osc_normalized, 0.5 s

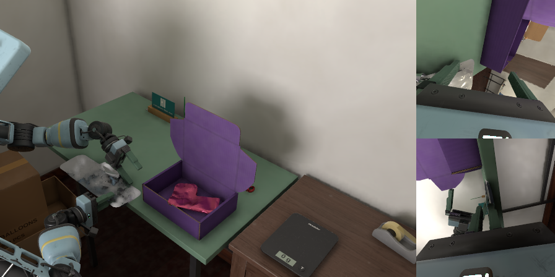R 530 -15 16, 94 34 -7, -6 -3 -100, 14. L 631 19 63, 30 -82 -50, 16 -47 87, 109. Base. Camera 279 -1079 1000, 42 71 -56, 87 -48 5

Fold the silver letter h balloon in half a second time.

[-0.111, -0.043, -0.001, 0.012, -0.024, 0.000, -0.07, 0.000, 0.000, 0.000, 0.000, 0.000, 0.000, -1.00, 0.000, 0.000, 0.000]
